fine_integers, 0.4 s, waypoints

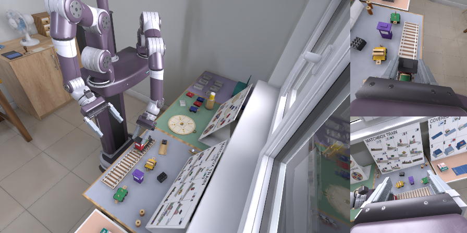R 283 -364 314, 84 -6 -54, -9 -100 -3, 94. L 303 -217 103, 0 -72 -70, -100 0 0, 49. Base. Camera 737 -719 891, -32 66 -68, 86 50 9
28280,-36429,31425,27362,-1424,14946,9400,30342,-21697,10252,17476,-17544,7426,4907,0,0,0

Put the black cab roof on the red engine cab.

28287,-36424,31420,27352,-1415,14948,9400,30318,-21672,9503,17489,-17539,7412,4409,-8,-6,-1
